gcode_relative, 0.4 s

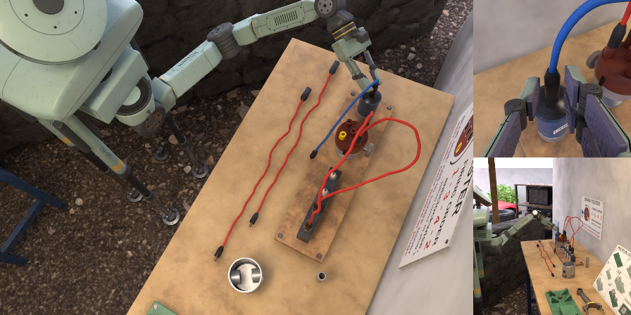R 796 363 172, 75 -43 -50, -50 -87 -1, 26. Camera 860 -307 1145, -28 28 -92, 87 48 -11

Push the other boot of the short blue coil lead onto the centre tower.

G91 G1 X-26.4 Y12.8 Z9.2 A-0.2 B-0.5 C0.5 S25.6
